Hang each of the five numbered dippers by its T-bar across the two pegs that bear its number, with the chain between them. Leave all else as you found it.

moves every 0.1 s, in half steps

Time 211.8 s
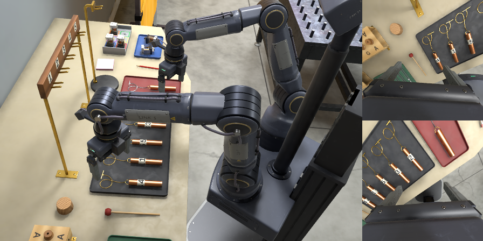C547 R509712486500600500559500581110e585635493 L467704389500600500559500581110e543630375

R502498500 L502498502500500500460
R514498510 L500498516500498502460
R528500524 L496498537501494504460
R547500543 L492500566503490506500
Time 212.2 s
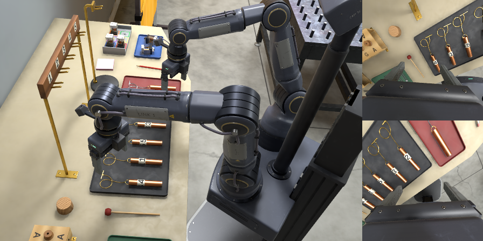C547 R512712489500600500558500581110e587634494 L466704394498600500556501583087e542631375

R564498559 L486502593503486508460
R575498567 L485504610504482510461
R578498569 L483506612504482510500
R575498567 L483510610504482510500
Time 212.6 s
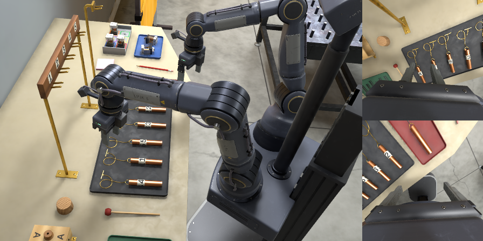C547 R528712503500600500558500581110e601630501 L462705417492600502545502589041e536632379

R575498567 L482516608504482510500
R576498569 L485522610504482512500
R576498569 L482526608504482512500
R578500571 L482532606505484509500
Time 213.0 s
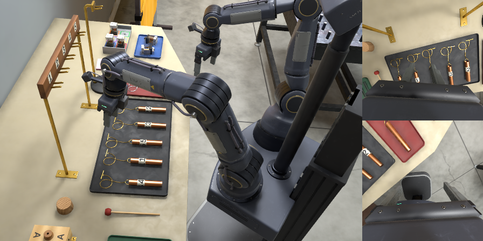C547 R543712518500600500558500581110e615629504 L458711441485599503532503595041e526634388

R577500567 L484538602505484509500
R568498558 L483548596504482512500
R552498547 L482558594504482512500
R530500526 L482566582504482510500
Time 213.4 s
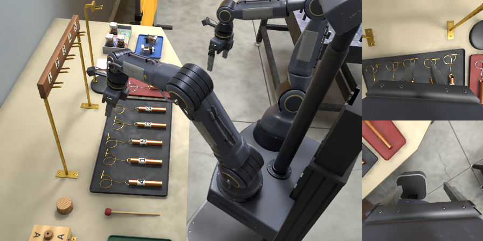C547 R555712529500600500558500581110e626629505 L455720459478598503521502598041e517638402

R514498510 L485578573504482510500
L489576556505484509500
L492564538503488508500
L495542519503492506500
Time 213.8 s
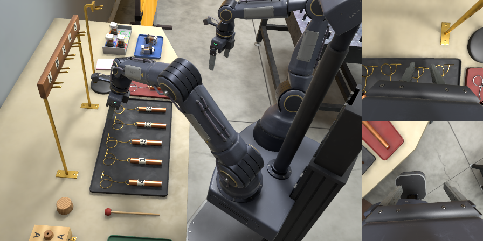C547 R557712530500600500558500581110e627629505 L452736472472596502510501600041e512645416

L497522507
L500510502
hold
hold
